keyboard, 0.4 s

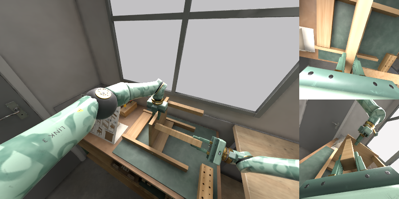R 228 474 283, -89 -1 46, 32 -74 60, 31. L 43 459 439, -1 100 0, 89 0 -46, 20. Base. Head 3 36. Camera 734, 0 59 80, 100 0 0

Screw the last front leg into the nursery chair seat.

R> i10 l5 x10 L> x20
